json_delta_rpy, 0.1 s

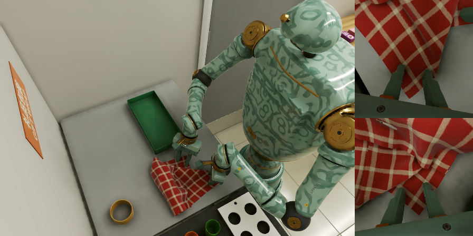R 436 -34 16, 26 23 -94, 69 -73 1, 31. L 355 80 15, 15 -8 -99, -46 -89 0, 32. Base. Camera 661 468 1026, -22 -57 -79, -94 35 1

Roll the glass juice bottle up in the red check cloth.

{"right": {"position": {"x": -2.3, "y": 2.6, "z": 0.0}, "rotation": {"roll": -0.2, "pitch": 0.1, "yaw": 0.0}, "grip": 0.20}, "left": {"position": {"x": -1.5, "y": -3.4, "z": 0.5}, "grip": 0.23}}
